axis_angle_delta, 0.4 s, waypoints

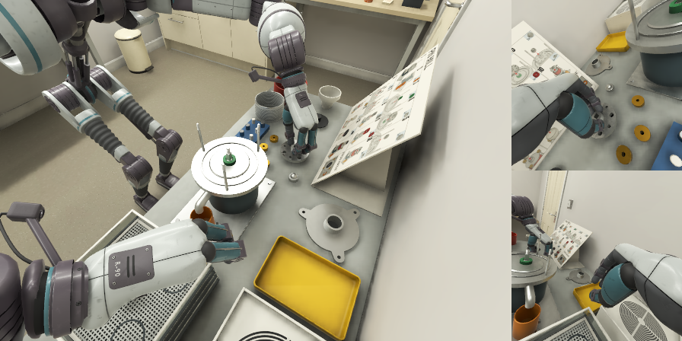R 858 -357 179, 15 46 -88, 69 58 42, 15, tips 21 40 153, 30 75 154, 6 75 154. L 828 56 43, 0 0 -100, -87 50 0, 17, tips 22 -40 153, 33 -76 154, 9 -78 154. Base. Camera 978 -442 540, -31 55 -77, 86 50 1

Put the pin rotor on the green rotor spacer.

right position: -0.1 0.0 0.1; thumb: 0.0 0.0 0.0; index: 0.0 0.0 0.0; middle: 0.0 0.0 0.0
left position: -2.7 -1.6 7.8; rotation: -0.18 -0.97 -0.13 0.1; gripper: 0.1; thumb: 0.1 -2.1 -0.7; index: -0.2 1.1 -0.4; middle: -0.1 1.2 -0.5
base: 0.0 0.0 0.0
